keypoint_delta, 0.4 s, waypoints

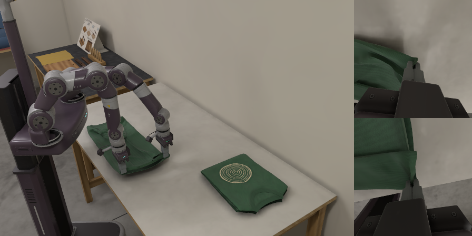R -326 1052 1348, 1 100 1, 48 0 -88, 5. L -124 1054 1465, -1 100 0, 49 1 -87, 5. Base. Camera 1137, -3 50 87, 100 6 0

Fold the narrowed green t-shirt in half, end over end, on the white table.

R503445495497499506491501514 L503445495492501514496499506 B500500499
